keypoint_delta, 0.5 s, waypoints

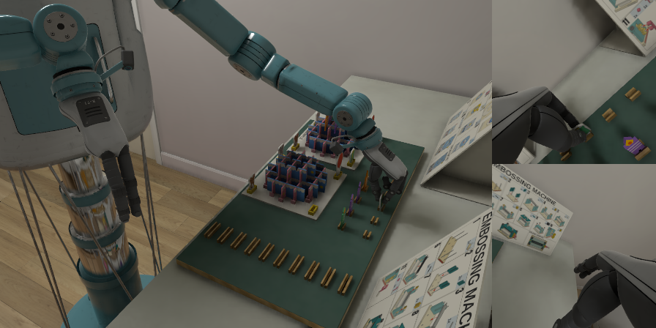R -193 381 504, 0 100 0, 48 0 -88, 96, tips 15 -12 123, 21 106 124, 4 106 125. L 306 657 806, -1 100 1, -86 -1 51, 0, tips 15 -38 124, 17 -52 126, 6 -43 71. Base. Camera 710, -1 56 83, 100 3 0

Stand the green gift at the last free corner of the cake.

R500500500 L473445498504499499504499500t501490497i501511496m500500495
